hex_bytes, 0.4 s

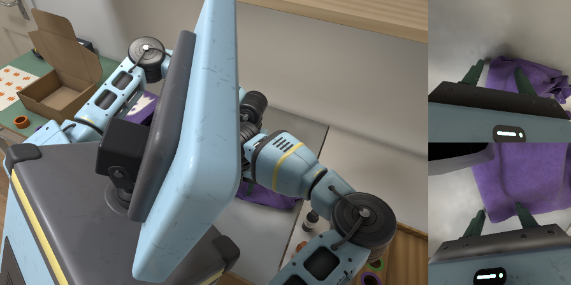R 77 720 471, 0 100 0, 97 0 -26, 66. L 110 719 588, 0 100 0, 96 0 -27, 67. Base. Camera 743, 1 74 67, 100 -2 0

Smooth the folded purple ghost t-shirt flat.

7FB7CA8018188078018258007C58007EF8017F983E800800800
